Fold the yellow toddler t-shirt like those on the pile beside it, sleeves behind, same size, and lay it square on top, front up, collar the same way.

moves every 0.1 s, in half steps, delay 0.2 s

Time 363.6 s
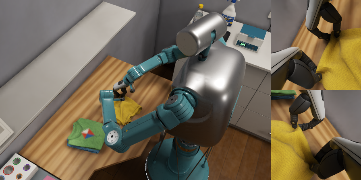C550 R493818499514599496404515523002t515541622i516559624m504558624e567768543 L473818476505599486534485407000t516458621i516442624m504444624e493759390

Lt503475488m500508496
Lm500508496
L498506494
R506502502 L500500492t504474487m501509496
R508494498500500496500 L502492492i504523490
R508484496 L506482492498498500500
R508476494t504526487i503478491m501492497 L506474492
R508470494502502500500 L506468492t503473486m501509496
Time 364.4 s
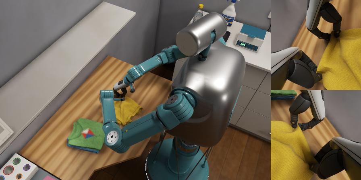C550 R494818499515599496404516523002t515541622i516559624m504558624e567768543 L474818475506599486535485407000t516458622i517442625m504445624e493759389

R510468492m501491496 L508466490
R510464490502500502500t501528486m500490496 L510464490502500502500i501523490
R510462490504500504500t501529486i491482492 L510462490504500506500
R512460492508500508500 L510460490506500508500
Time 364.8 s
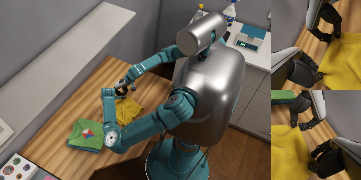C550 R496812497515599497404516524002t518540623i528555624m504558624e566767543 L475811474505599485535484408000t517458622i519442625m505445624e492757387

R512458490508500508500t501530485m501490495 L512458490508500508500i500524489
R512458492510500510500t502531485m501489495 L510458490510500510500t502472486m500509496
R510458490512498512500 L510458492510500512500
R510456490512498514500e486484502 L510456492512500514500m500510495
